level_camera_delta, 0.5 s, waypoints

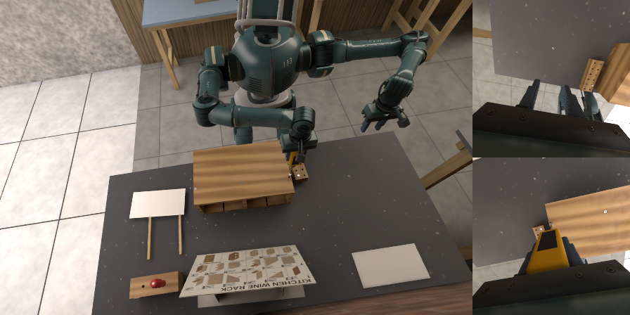R 147 781 425, 0 100 -2, -99 0 -13, 42. L 444 788 538, 0 100 0, -99 0 -11, 44. Base. Camera 1105, -7 87 48, 100 8 0

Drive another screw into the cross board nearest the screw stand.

R500518498501501500490 L500500498500500500500 B500500500
